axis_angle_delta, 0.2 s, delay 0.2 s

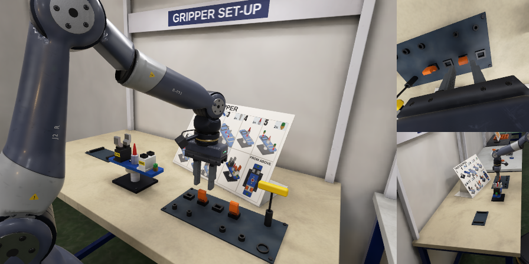R 448 -144 74, 0 0 -100, 1 100 0, 36. Base. Camera -42 -423 373, 82 51 -26, 54 -84 5

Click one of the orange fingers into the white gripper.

position: 0.1 0.2 -2.4; rotation: 0.95 0.31 0.01 0.5
